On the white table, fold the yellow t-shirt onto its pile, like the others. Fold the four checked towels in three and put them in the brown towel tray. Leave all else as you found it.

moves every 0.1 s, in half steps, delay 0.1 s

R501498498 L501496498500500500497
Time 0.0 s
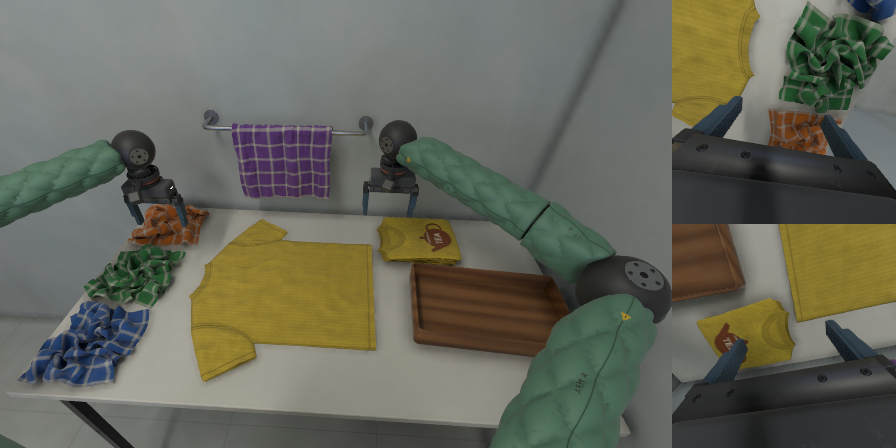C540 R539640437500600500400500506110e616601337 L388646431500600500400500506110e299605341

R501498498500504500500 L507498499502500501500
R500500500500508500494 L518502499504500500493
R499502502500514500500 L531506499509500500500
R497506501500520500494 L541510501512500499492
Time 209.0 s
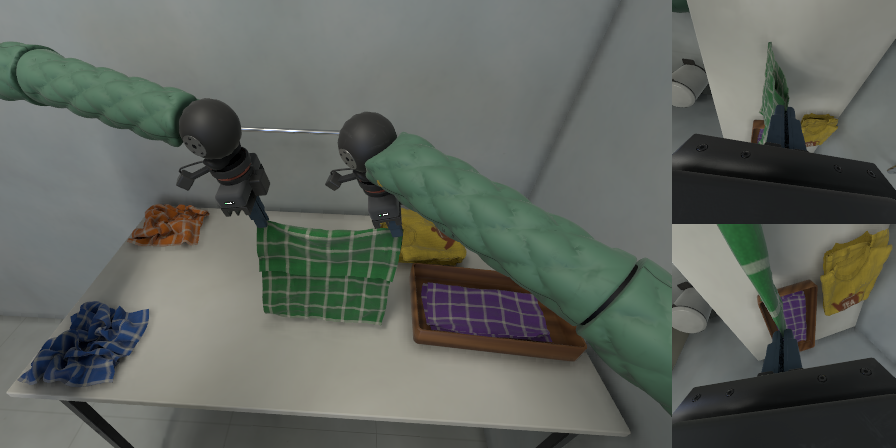C540 R535604379535592514509482598003e588567269 L469604384522596516509482598002e337540412

R571460492 L574460496e580480503
R576460492 L577462495503502499500e583480500
R578468491503500499500 L577470495503502499500e581486499
R578476491504502500500 L579476496
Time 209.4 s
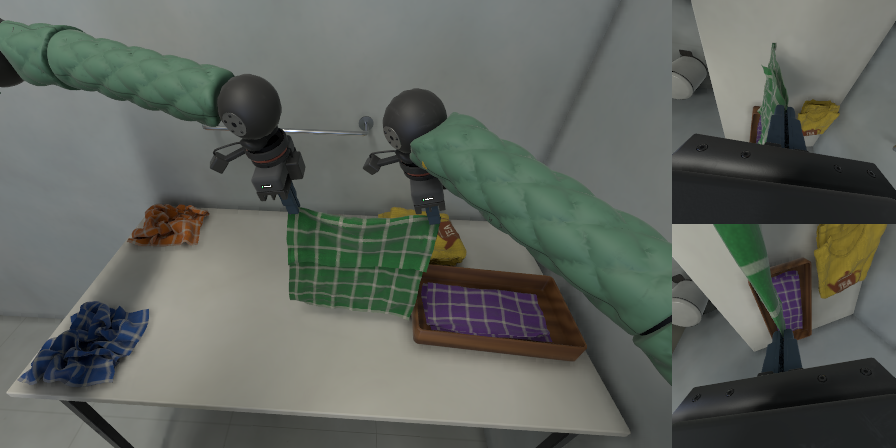C540 R552596377536592515509481598003e591563259 L485596383522596517509481598002e353534412

R580484492 L580484496
R580490492500502500500 L581492495
R580496492498500499500 L579496494501502498500
R581496490498500499500 L581498495498502499500e588510489
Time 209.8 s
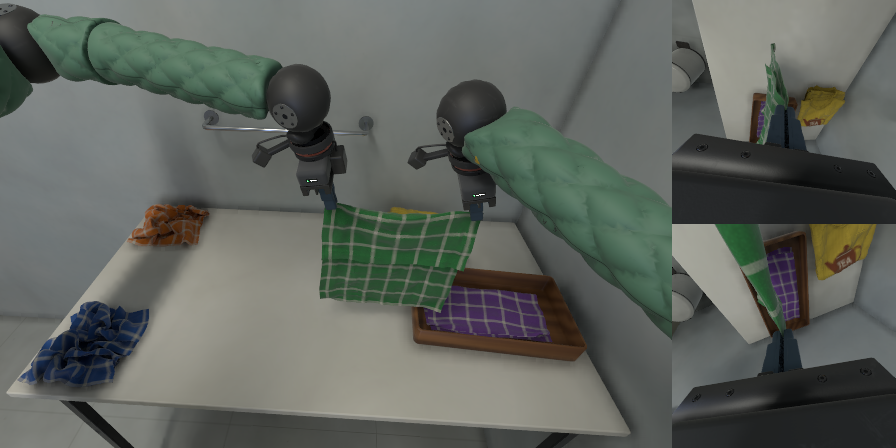C540 R569593375535592516511479597003e593562250 L503593382522596518510480597002e370532410

R582496488498500499500 L582498493e587508486
R579496489496502498500 L579496489498500499500e585516485
R580496488 L579496489498502499500e587516482
R580498488498500499500 L581498490e589516478
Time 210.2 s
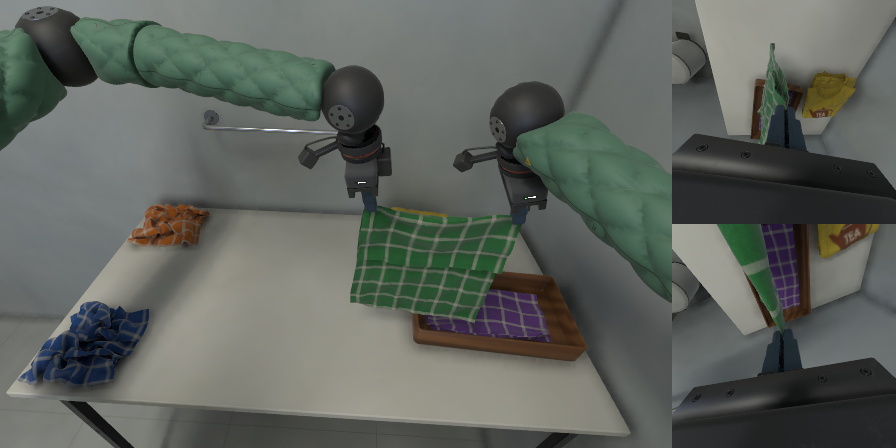C540 R588593373535593513511482598003e595562244 L522593380522596516511481598002e388533407

R580498488498500499500 L580498488498500499500e588518476
R581498486498502499500 L581500486e588524474
R581498486498502499500 L580500488498500499500e587526471
R580498488498500499500 L580500488498502499500e587522467
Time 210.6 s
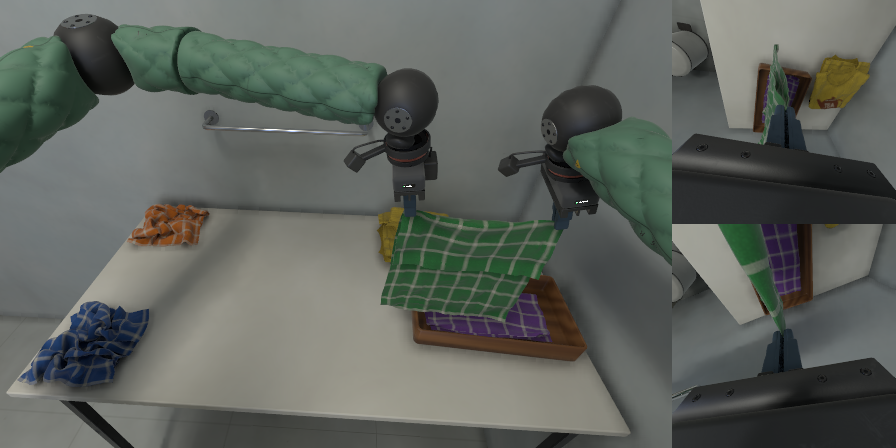C540 R606593370535593512512483598003e595562239 L540593378521597514511483598002e404534402

R571500488498500499500 L572500486498502499500e581522466
R563498486 L565500487499500497500e576522466
R551498488498500499500 L552500491499500497500e564520469
R543498491 L543498493
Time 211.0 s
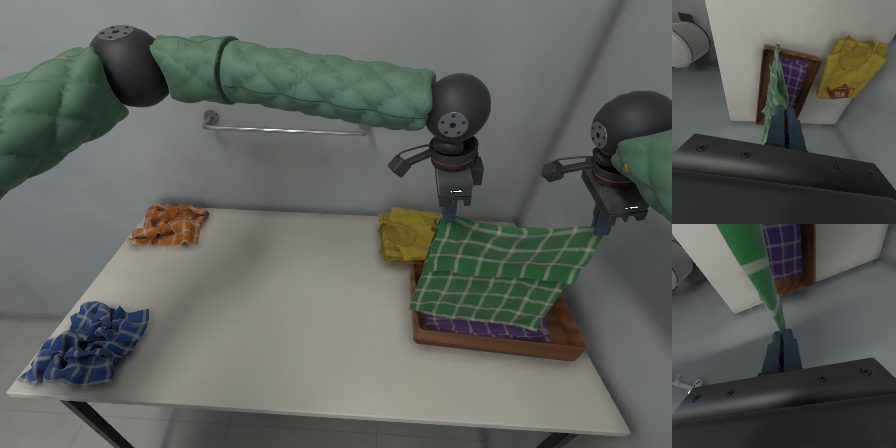C540 R622594368535593510512485598003e596562237 L556594375521597512512485598002e419536395

R531496494 L531498494
R524496495500502500500 L525498494
R512496497 L512498497
hold
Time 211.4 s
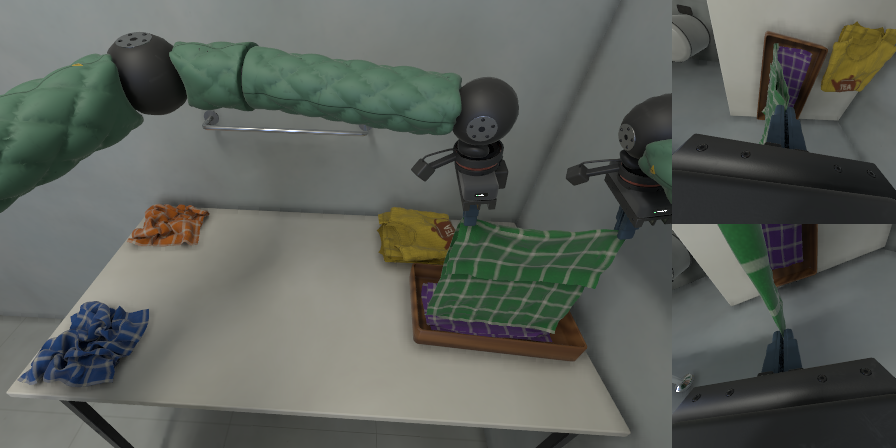C540 R631595366535593509512486598003e596562236 L564595374522597512512485598002e427538391

R496496498
hold
hold
hold
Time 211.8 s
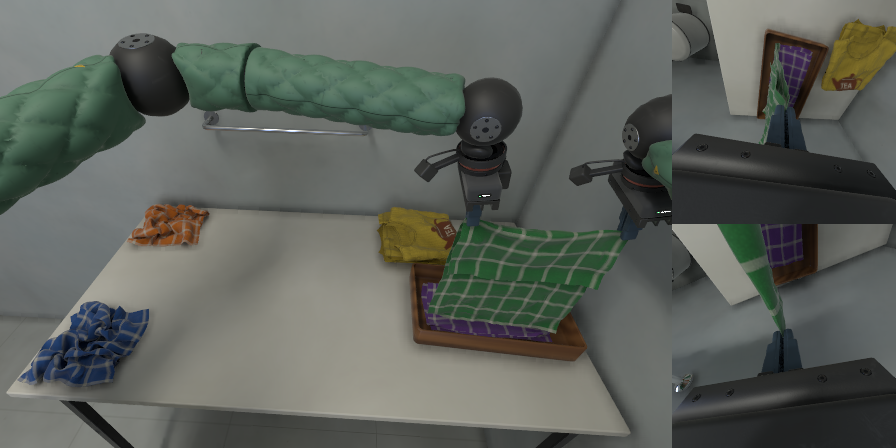C540 R631595366535593509513486598003e596562236 L565595374522597512512485598002e427538391

R496496500 L496496498
R493494501 L493494501
L493494501
hold
hold
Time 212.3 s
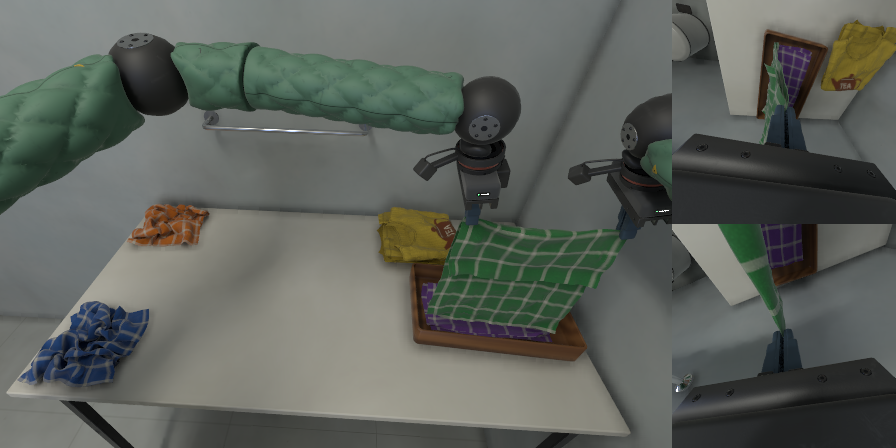C540 R631595366535593509513486598003e596562236 L565594374522597512512485598002e427538391

hold
hold
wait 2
R500502496498500499500 L500504496497500501500
R503510493 L503512493496500500500
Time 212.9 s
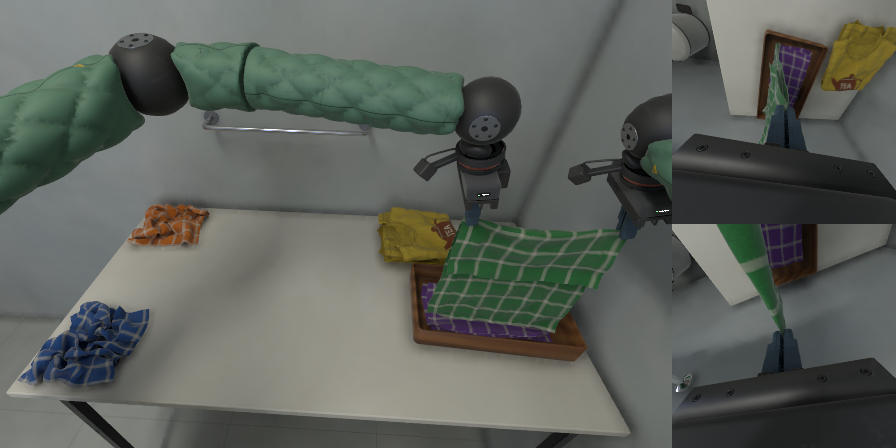C540 R631595366535593509513486598003e596562236 L565594374522597512512485598002e427538391

R508520492496498500500 L508520492496500500500
R509526495494498499500 L509528495496500500500
R504536502494498499500 L506538501493500501500
R500542509493500501500 L502542510491500500500e520548496
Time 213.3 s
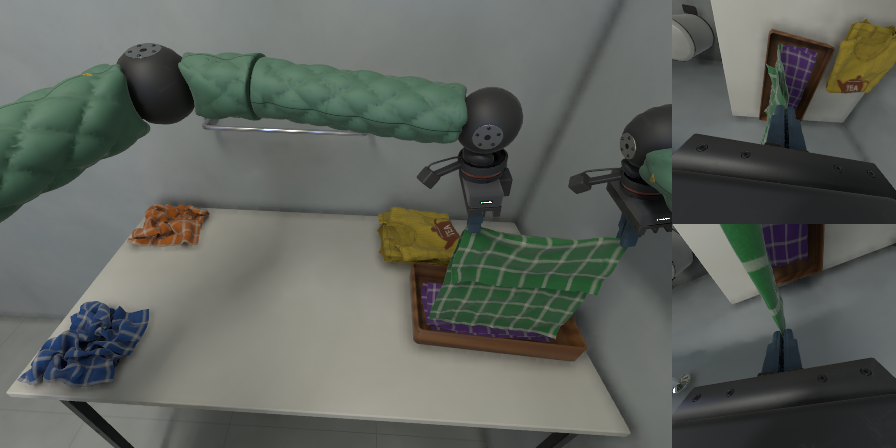C540 R633599365535593506512489599003e596564237 L567599373521597509512489599002e429542391

R498538519491500500500 L500540520492500499500e517544497
R498534530491500500500 L498534530492500499500e514546498
R499530537494500499500 L499532537493502501500e516546494
R503526538496500500500 L500528539496500500500e521542492
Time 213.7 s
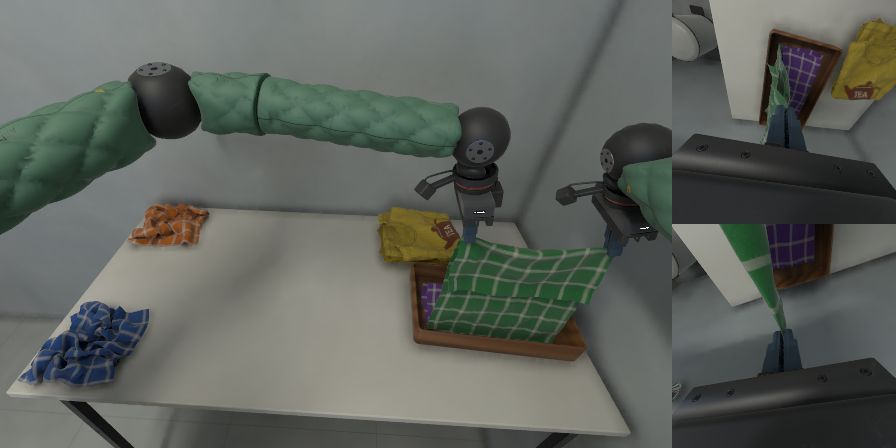C540 R633608369534594501511495599003e595566243 L568608377521598502512495599002e429549392

R503526538496500500500 L503526538496500500500e520536489
R500528539 L500528539e522540490
R501526538496500498500 L501528538498500499500e520542489
R501528538 L501530538498500499500e521542487
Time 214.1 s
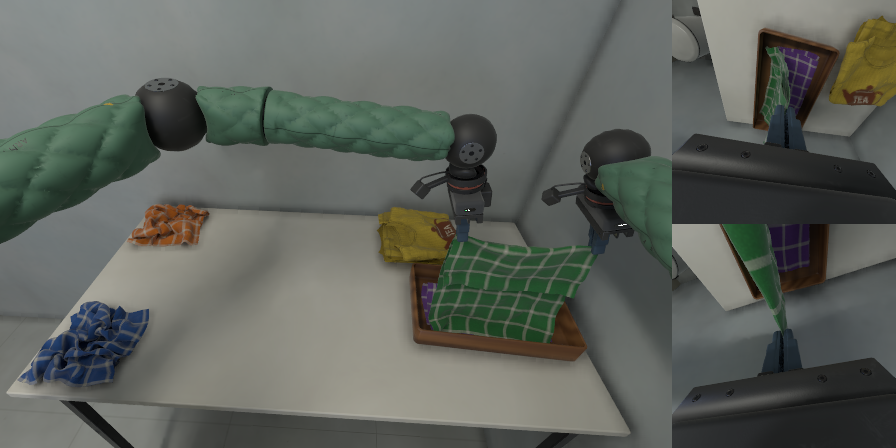C540 R635615378534594498512498599003e593568253 L569615386520598499513499599002e430554392

R500530539498500499500 L501532538497500501500e527542484
R501532538 L501532538e528536482
R499532537 L502532536
R501534533500500500500 L500534535
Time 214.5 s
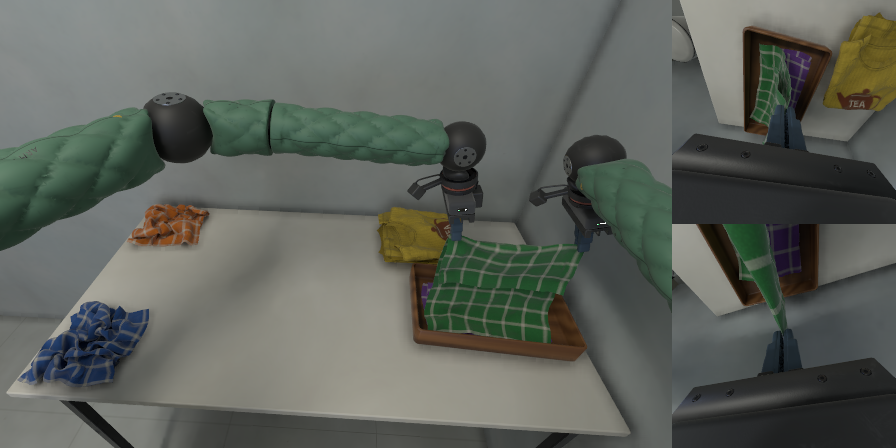C540 R636623386534594496512500599003e590570263 L570623394520598497513500599002e431560392

R502528536 L502532536
R502532536 L500534535
R499534537 L500534535
R499534537 L501534538
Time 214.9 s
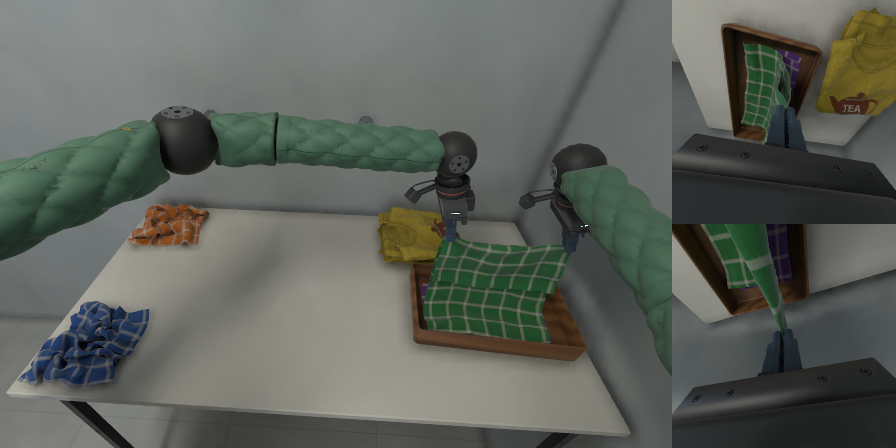C540 R637631394534594496512500599003e586573272 L571631402520598497513500599002e432565391

R500534535 L502534536
R501532533 L501534533
R499530526503500499500 L499530526503500499500
R498526519505500498500 L498526519e535526472
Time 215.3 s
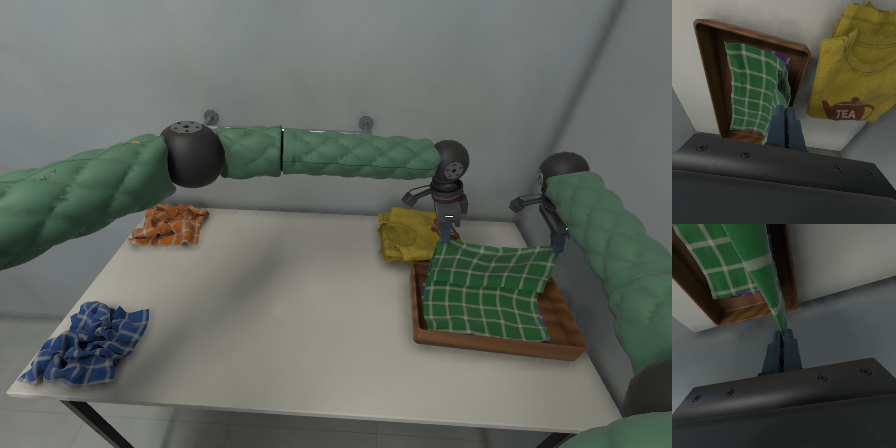C540 R638639402534594496512500599003e582577282 L572639410520598497513501599002e435571389

R497522512 L497522512505500498500
R497514507504500500500 L498514505505500498500
L497506503
R498498499
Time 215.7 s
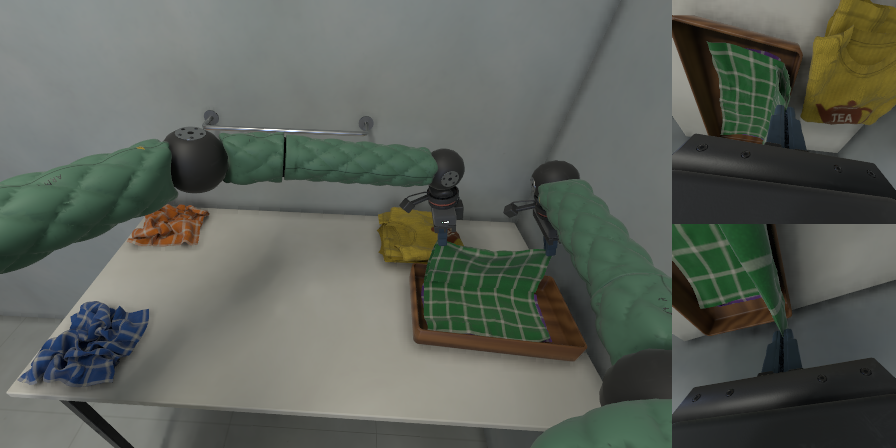C540 R638645405534594498512497599003e580580284 L572645413521598500513498599002e435573388

L496496498
hold
hold
hold
